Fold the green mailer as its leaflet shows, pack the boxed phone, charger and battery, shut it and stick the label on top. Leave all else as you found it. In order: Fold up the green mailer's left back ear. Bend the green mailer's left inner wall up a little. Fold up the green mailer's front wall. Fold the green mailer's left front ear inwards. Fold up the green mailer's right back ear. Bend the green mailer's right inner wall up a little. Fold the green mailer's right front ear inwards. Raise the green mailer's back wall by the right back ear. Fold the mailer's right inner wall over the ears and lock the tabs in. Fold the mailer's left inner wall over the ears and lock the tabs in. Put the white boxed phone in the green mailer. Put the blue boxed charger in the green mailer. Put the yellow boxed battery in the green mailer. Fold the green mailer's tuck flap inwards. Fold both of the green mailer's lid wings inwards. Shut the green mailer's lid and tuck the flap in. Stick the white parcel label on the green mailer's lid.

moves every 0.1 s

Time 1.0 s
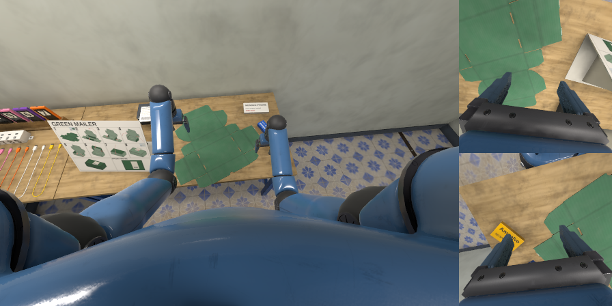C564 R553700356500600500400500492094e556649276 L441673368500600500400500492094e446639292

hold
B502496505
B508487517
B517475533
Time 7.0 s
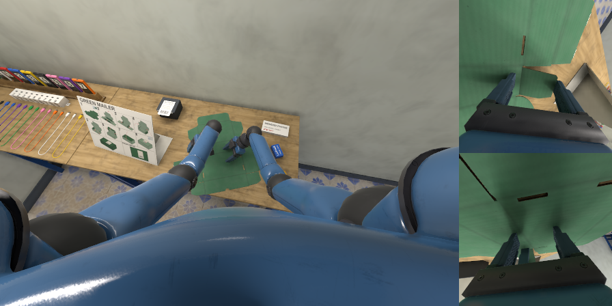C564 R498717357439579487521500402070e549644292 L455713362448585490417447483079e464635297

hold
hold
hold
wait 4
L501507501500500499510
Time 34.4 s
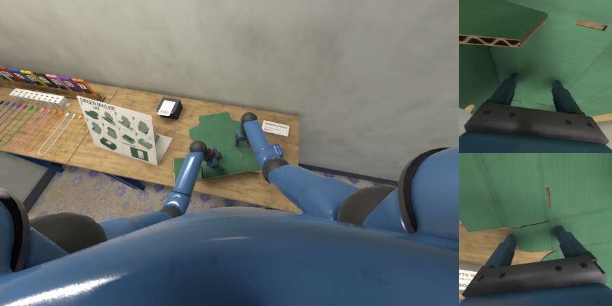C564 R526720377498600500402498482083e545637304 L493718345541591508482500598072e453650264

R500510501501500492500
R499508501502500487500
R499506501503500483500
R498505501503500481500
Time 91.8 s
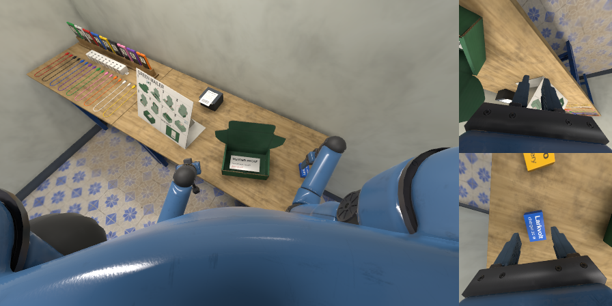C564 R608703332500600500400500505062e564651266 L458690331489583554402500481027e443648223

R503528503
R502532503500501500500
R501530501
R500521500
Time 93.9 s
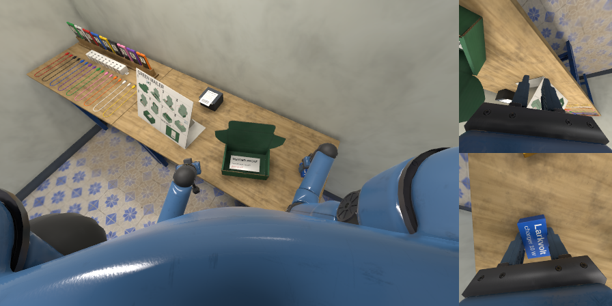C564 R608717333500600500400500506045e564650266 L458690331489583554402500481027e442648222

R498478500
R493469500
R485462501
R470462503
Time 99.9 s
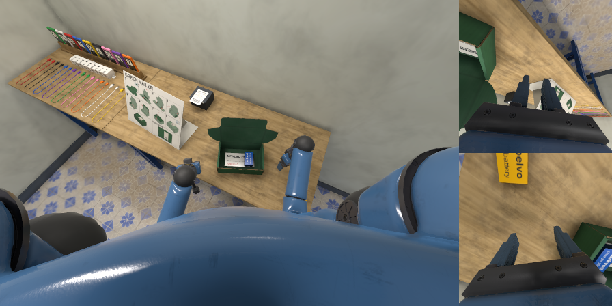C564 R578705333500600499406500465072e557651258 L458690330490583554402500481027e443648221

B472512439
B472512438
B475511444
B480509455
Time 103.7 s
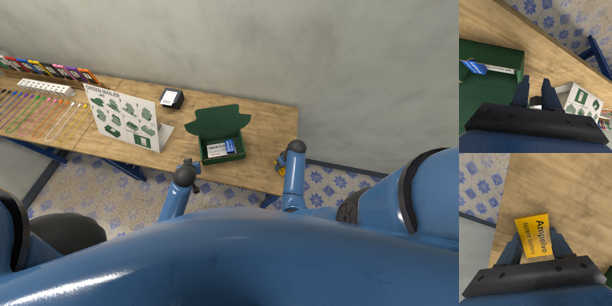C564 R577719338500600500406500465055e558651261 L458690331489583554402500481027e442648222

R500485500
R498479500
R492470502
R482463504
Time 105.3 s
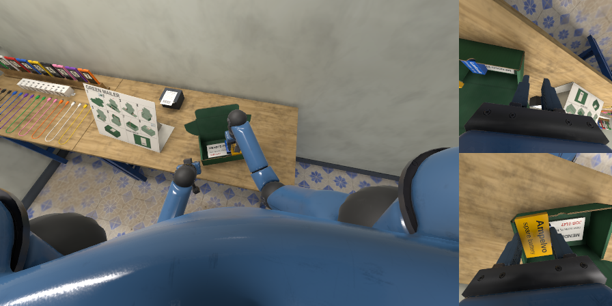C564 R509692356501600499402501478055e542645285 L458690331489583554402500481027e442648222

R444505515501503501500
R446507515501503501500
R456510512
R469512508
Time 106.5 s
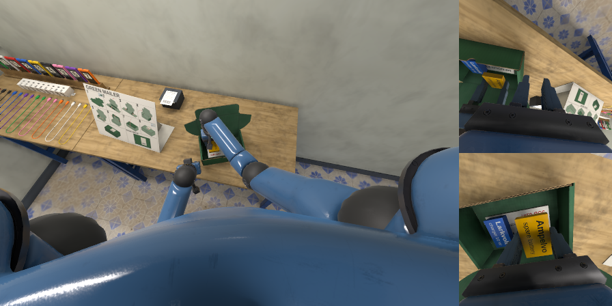C564 R482701364500600500402500482055e527635298 L458690331489583554402500481027e443648222

R500519501
R500519500
R500518499
R500515500
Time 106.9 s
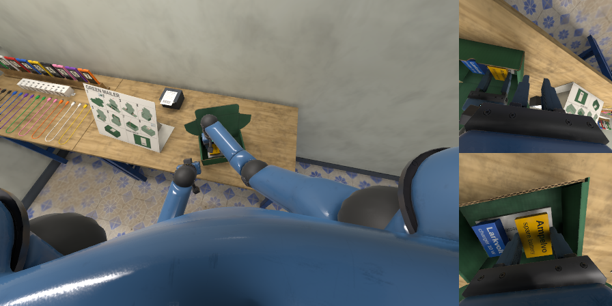C564 R482710364500600500402500482055e526634299 L458690331489583554402500481027e442648222

R500512500
R500508500
R500505500500500500514
R500502500
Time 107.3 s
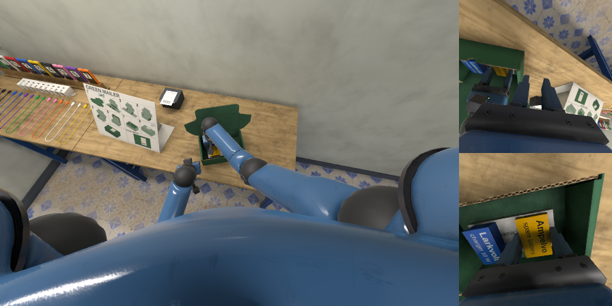C564 R482714364500600500402500482056e525633301 L458690331489583554402500481027e443648222

hold
hold
hold
hold
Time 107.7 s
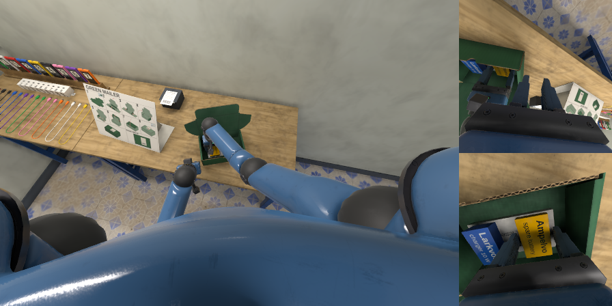C564 R482714364500600500402500482069e525633301 L458690331489583554402500481027e443648222

hold
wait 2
R500493500 L496491508494496492500
R500484500 L493482517488492482500
R500477501 L492477523484489475500
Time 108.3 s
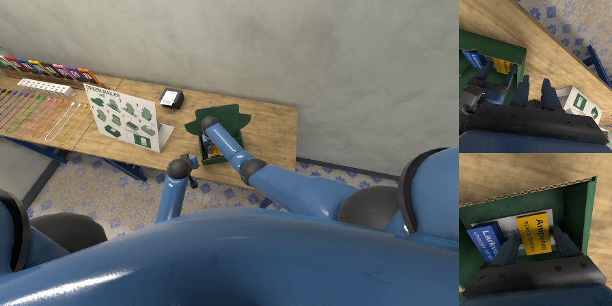C564 R482711364500600500402500482069e526634300 L457686335498588547404511475027e447650230

R500473500 L493476525481487472513
R500471500 L494476525479486470500
R503472500500499500500 L495477523479486470500
R516479502501493502500 L495479521481486470500
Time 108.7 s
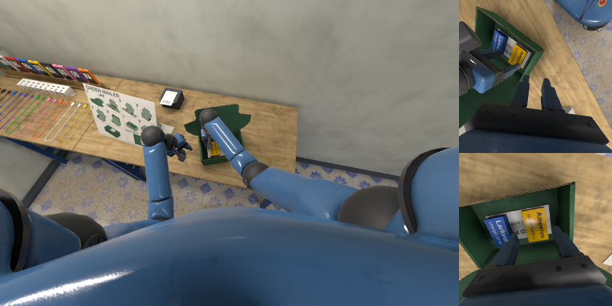C564 R482698364500600500402500481069e527635297 L454676345532592522423539449031e447651258

R532486503503486505500 L496480521483485469500
R545487504505479508500 L499480521483484468500
R554485506507472510471 L500481521483484469500
R557483508508467511500 L500482522482486470500
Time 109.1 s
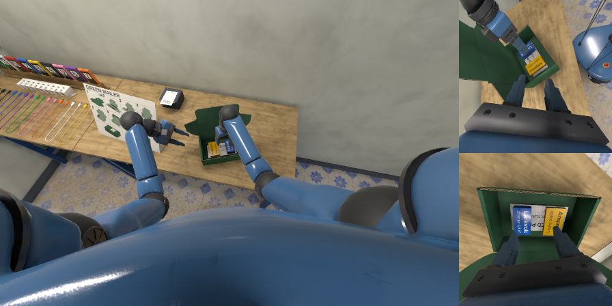C564 R501692366488599506413492452069e541643290 L453668355569572511461549422040e439646275

R556482509509465512500 L500482523480489469500
R553481511509464513500 L500482523478490469500
R551479513509463512500 L500483524478490470500
R550477517510463512500 L503482527479489470500
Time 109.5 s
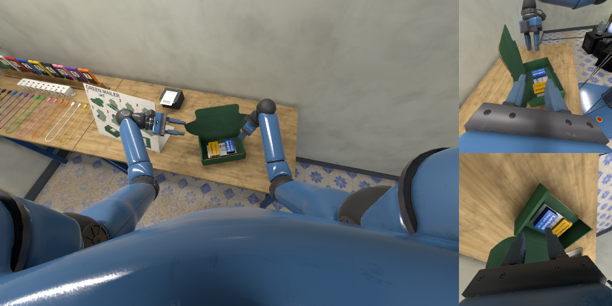C564 R524683371465593506453488412040e553645289 L453660365593536507495531405040e431639288

R548477522509464512500 L505482529480488471500
R537478533508466512500 L508486527484489476500
R524481543508469511500 L509491522488491482500
R507490540506477507500 L506496513493495490500
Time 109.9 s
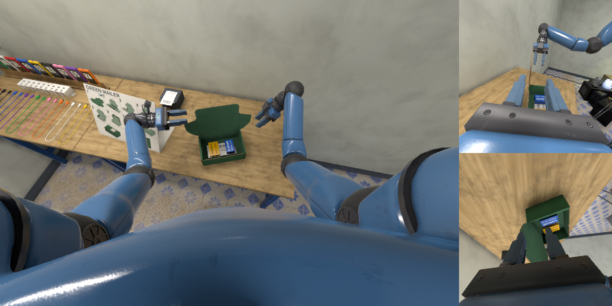C564 R540674385447585494505496400040e562633309 L455653377599502517517503401040e428634295

R494498532504485504500
R492501517503493502500
L499500498
hold
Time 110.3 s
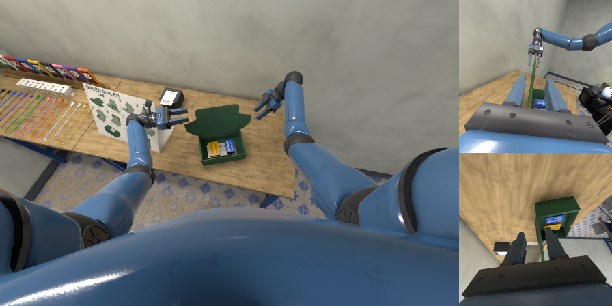C564 R539673393445583490518501402040e564624319 L456653378598500518518500402040e429634295

R500500498500500500500
hold
hold
L513500503
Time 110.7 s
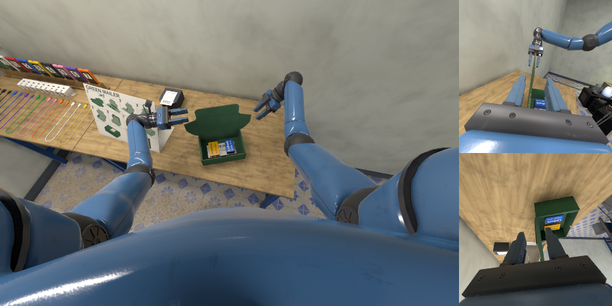C564 R539673393445583490519501402040e563624319 L456653378598500518518501402040e428634295

L525500504499500500490
L526499504
L521499503500500500460
L512500502
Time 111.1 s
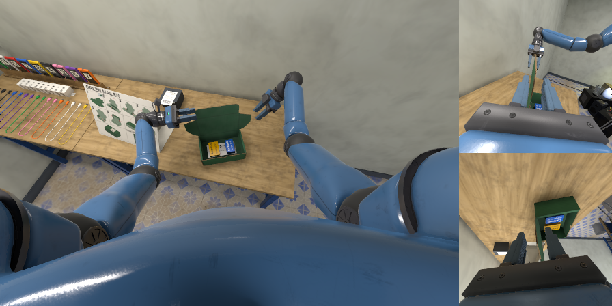C564 R539673393445583490518501402040e563624319 L466653380598500518518500402020e433636295

hold
L500500500
L500500498503500500500
L501501491520500504500
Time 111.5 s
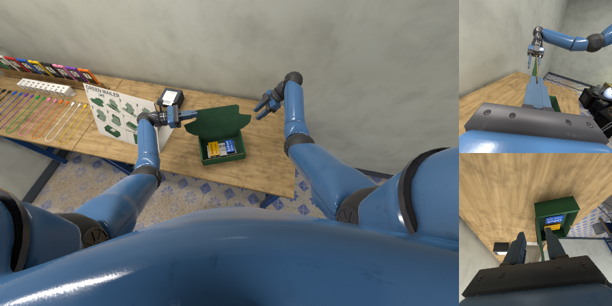C564 R539673393445583490518501402040e563624319 L468653380598500518518502402002e434636294

L503503484538500507500
L503506481546500508500
L503509482548500509500
L502512484549500509500
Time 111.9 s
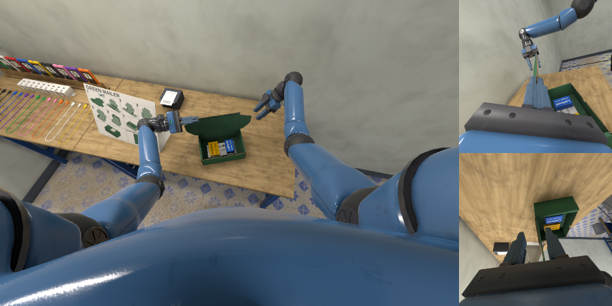C564 R539673394445583491518501402040e563624320 L469655372598500518514561422002e436641287

R500500501 L502514487549500509500
L502516490549500509500
L501517492548501509500
L500518495548501509500
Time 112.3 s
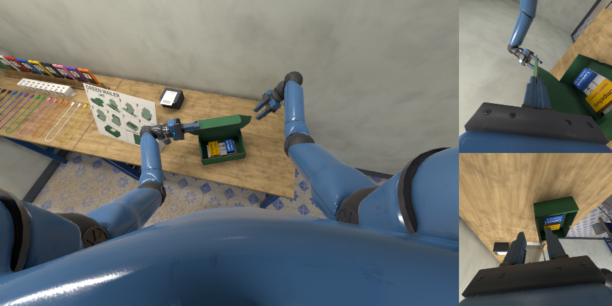C564 R539673393445583490518501402040e563624320 L470662367598500519503599483002e437643283

L500518497548501509500
L500517501548500510500
L499516504547500510500
L498514507547500510500
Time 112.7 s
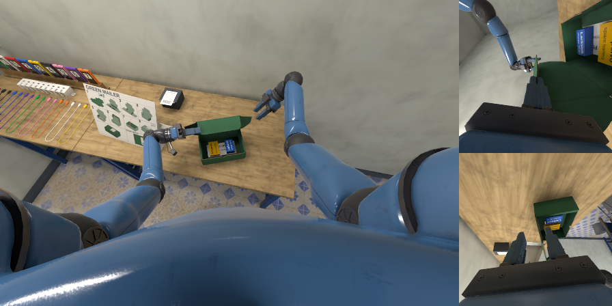C564 R539673393445583490518501402040e563624320 L470670368598500519490585553002e436641286

L498511507541500508500
L499501502507500502500
L501491496471500495500
L501485493455500492500
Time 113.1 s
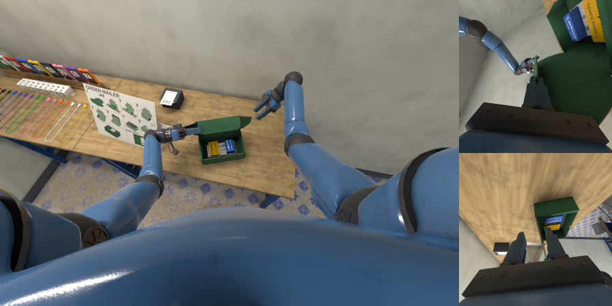C564 R539673393445583490518501402040e563624319 L470671368598500519488578562002e435640287

L501484494454500491522
L500489497470500494500
L500496499
L500499500499500499500
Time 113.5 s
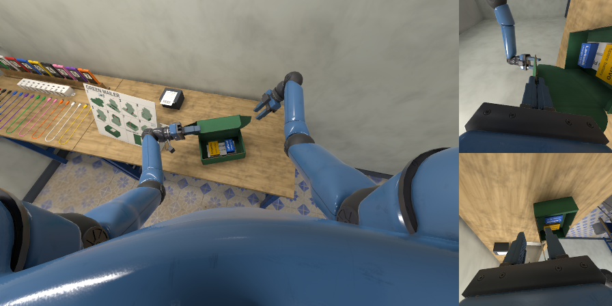C564 R539673394445583490518501402040e563624320 L470666367598501519495598521013e436642284

hold
hold
L500499499498500499500
L500493500482500496500
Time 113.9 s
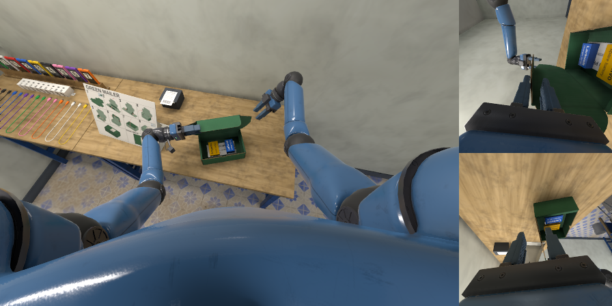C564 R539673393445583490518501402040e563624320 L470666367598500519496598520024e436642284

L498487501465500494500
L482487500467500494500
L466492497479500495500
L473496497490500497500
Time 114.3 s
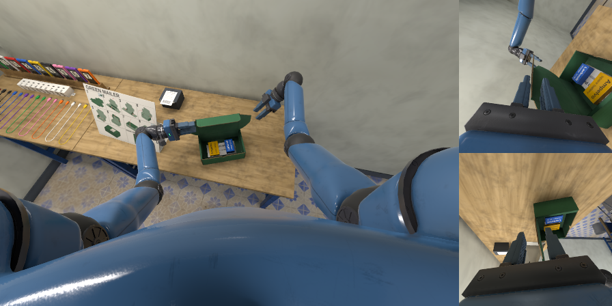C564 R539673393445583490518501402040e563624319 L462662367598500519505597477024e433642284

L490498499
L500499500499501500500
hold
hold
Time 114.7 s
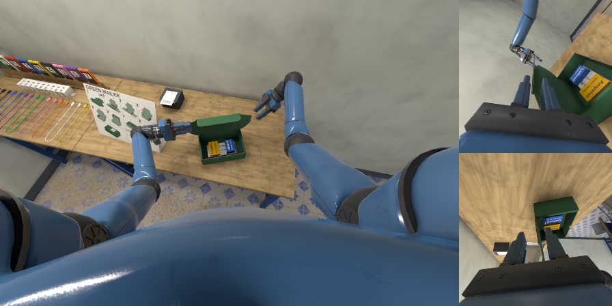C564 R539673393445583490518501402040e563624319 L460661367598500518505596473024e433641285

hold
hold
L499500499
hold
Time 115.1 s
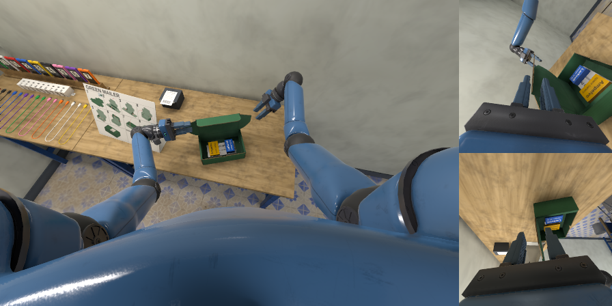C564 R539673393445583490518501402040e563624319 L460661367598500518505596473024e433641285

hold
L500499499
hold
hold
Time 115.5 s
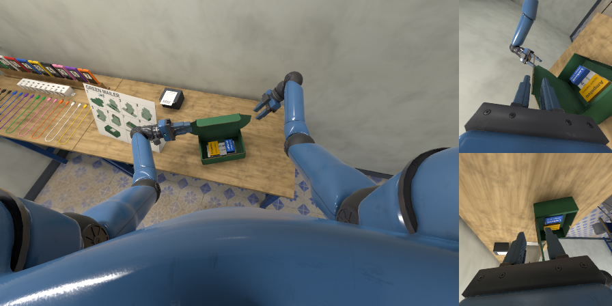C564 R539673393445583490518501402040e563624319 L459661366598500518505596473024e432641285

L492499500509505506516
L484498500520510513500
L481499501527513518500
L481502502531515521500
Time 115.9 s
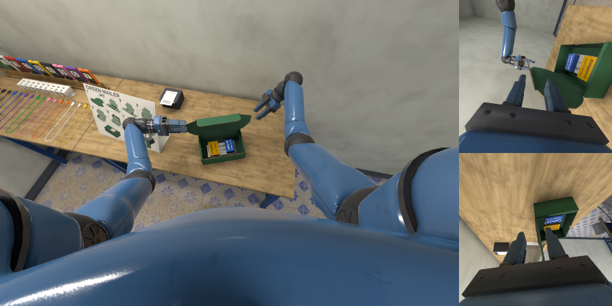C564 R539673393445583490518501402040e563624319 L453661367598517505483598506040e429637291

L483503503534514523500
L485504503535511524500
L486505503534512524500
L486505504533515524500
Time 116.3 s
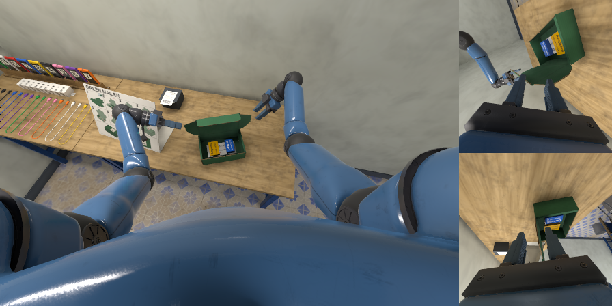C564 R539673393445583490518501402040e563624320 L446663368587549504458570558040e428635293

L486507506531518524500
L486510507529521524500
L487514509527524524500
L490517509525525522500
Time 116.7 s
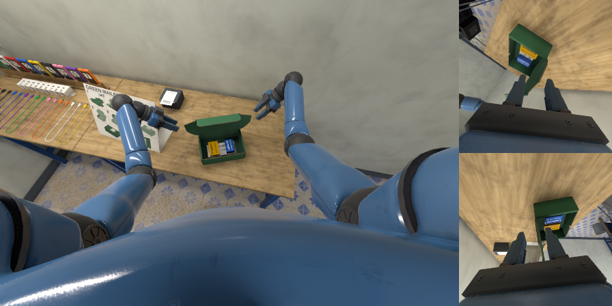C564 R539673393445583490518501402040e563624319 L440668372566575506467521592040e430635294

L496516507522520518500
L503513504519513513500
L503507502511506507500
L501502500
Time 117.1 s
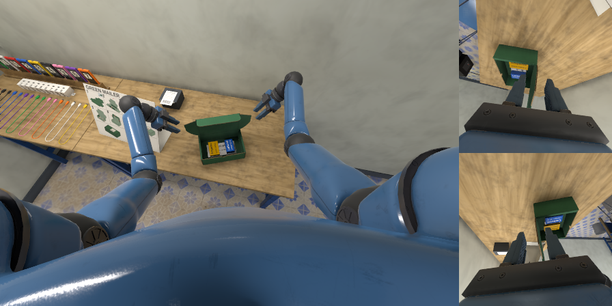C564 R539673394445583490518501402040e563624320 L440673374554583513482496598040e434638291

L500500500
L500500500500500500500
R498501499 L502501501
R487503495503500500500 L514504504501500500500
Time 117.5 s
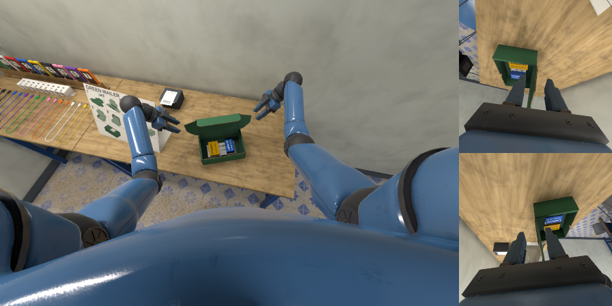C564 R538674393445583491518502402040e563625319 L441673374554583514482496598040e434638291

R475505492506501501500 L527506507503500501500
R472505492 L530505506
R476503494502500500460 L524503504501500500460
R486502497 L514501503
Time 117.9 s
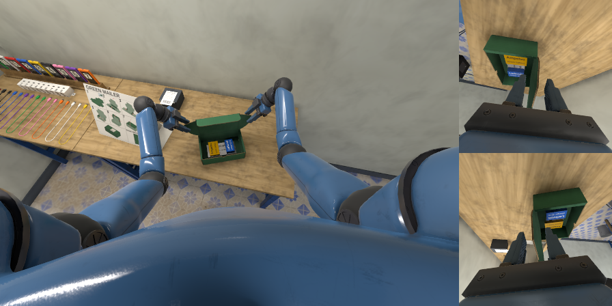C564 R527676390444583496518507402040e558630313 L453676377554583516482493598038e439639291

R495501500
hold
hold
hold
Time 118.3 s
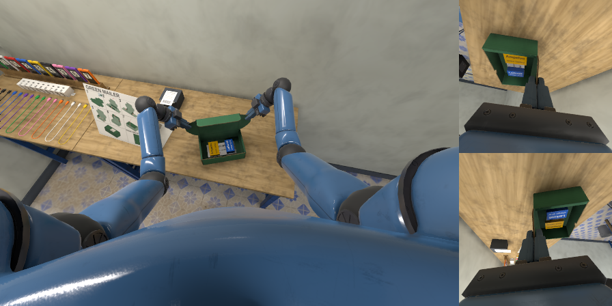C564 R527676390444583496518507402006e558631313 L453676377554583516482493598006e439639290

R500500498500503501500 L500499498500497500500
R500500493499520502500 L502500493500481499500
R500501486499537502500 L505501488500464497500
R498502482501544503500 L509501484502456496500
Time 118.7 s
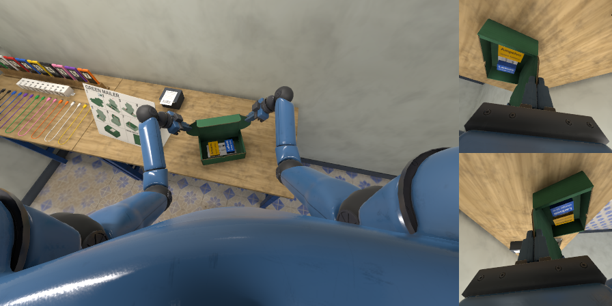C564 R527676386445582516480507402006e558639301 L454676373546582534448494585006e442644279

R495502481502545505500 L511502484503454497500
R492502483501545505500 L513502488503455496500
R490503487501544505500 L514502492503457496500
R488502490502542505500 L515502495503459496500
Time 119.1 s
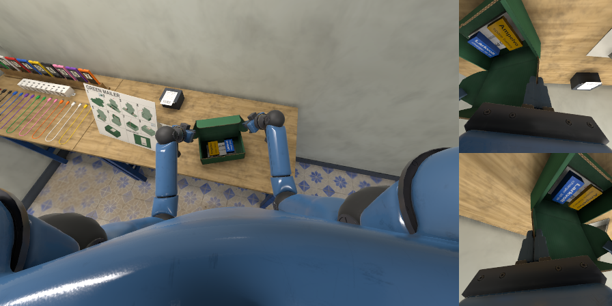C564 R524676380463578551423505436005e555649276 L459676369516578560406495533002e449651258

R487502492502540505500 L515502496504460496500
R488503493503538506500 L515502496505463495500
R489504492505535507500 L514503497507466495500
R493507490510525507500 L510506493512475497500
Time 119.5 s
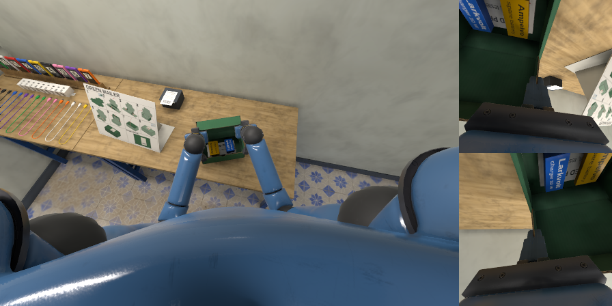C564 R519678376490571569401500487002e554651264 L465678367485571568402500478002e451651252

R499510487516512506500 L506510487518488500500
R504514484522503505500 L503513483522497503500
R506517482525499503500 L501516481524501505500
R506516484522498502500 L500515483521503505500
